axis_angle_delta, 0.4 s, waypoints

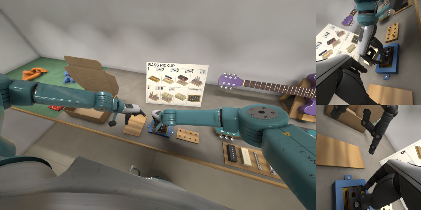R 434 120 873, 0 0 -100, 70 71 0, 4, tips 16 34 124, 15 61 125, 7 45 63. L 393 233 934, 1 0 -100, -71 70 0, 68, tips 15 10 124, 15 -103 125, 6 -43 74. Base. Head 16 50. Camera 113 21 1454, 61 18 -77, 27 -96 0

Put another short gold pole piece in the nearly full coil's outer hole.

right position: 0.0 -0.2 0.7; gripper: 1.0; thumb: 0.0 -0.5 0.0; index: 0.0 0.4 0.0; middle: 0.0 -0.3 0.6
left position: 0.0 0.0 0.0; gripper: 6.8; thumb: 0.0 -0.1 0.0; index: 0.0 0.0 0.0; middle: 0.0 0.0 0.0
head: -0.1 0.0
